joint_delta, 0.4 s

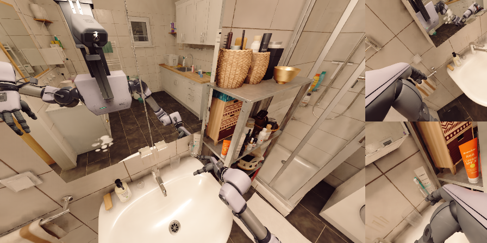R joints 0 26 125 16 -62 93, 545 -321 1044, 62 62 -48, 64 -76 -15, 96, tips 15 -12 123, 26 105 124, 5 106 125, -11 40 66, -27 37 60. L joints 33 118 129 -70 70 -143, 312 310 1306, 0 0 -100, -100 0 0, 96, tips 15 12 123, 26 -105 124, 5 -106 125, -16 -106 122, -40 -102 103. Torso joints 476. Base. Head -30 34. Camera 236 -45 1608, 71 -42 -57, -50 -86 0

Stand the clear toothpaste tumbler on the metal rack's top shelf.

R492397448295519621500t500500500i500500500r500500500l500500500 L500499500500500500500 B500500500 E500500
